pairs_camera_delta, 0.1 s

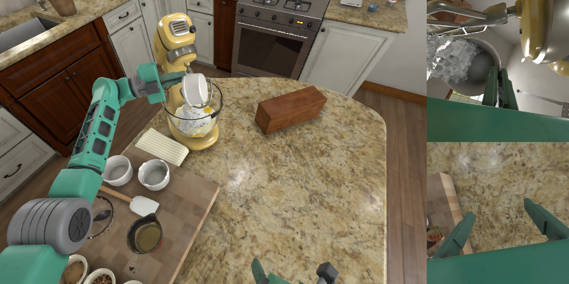R 150 311 460, 3 20 98, 90 43 -11, 104. L -79 -208 624, 97 -25 8, -15 -77 -62, 6. Base. Camera 1641, 0 -58 -82

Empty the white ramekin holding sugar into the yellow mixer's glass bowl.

R: position x=+0 y=-1 z=+0 | L: position x=-9 y=-1 z=+1 rotation rx=-0.5 ry=+4.5 rz=-3.2 grip=-6
